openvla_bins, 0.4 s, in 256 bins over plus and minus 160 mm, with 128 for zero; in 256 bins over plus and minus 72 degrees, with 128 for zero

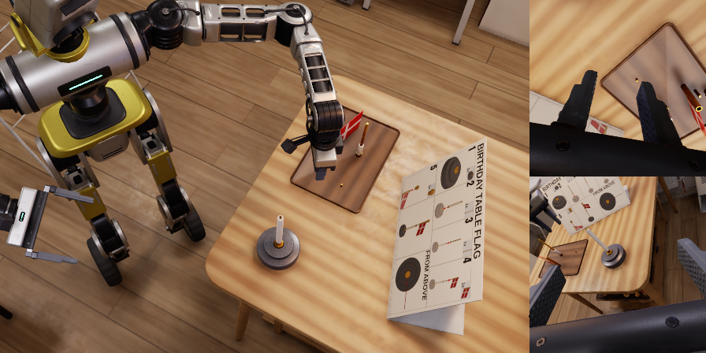R -364 105 1119, 91 25 32, -19 96 -20, 110. L 131 -23 1383, -1 50 87, -8 -87 49, 40. Camera 1434, 1 -50 -87

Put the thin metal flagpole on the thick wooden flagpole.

128 128 128 128 128 128 255 163 94 154 128 93 67 93
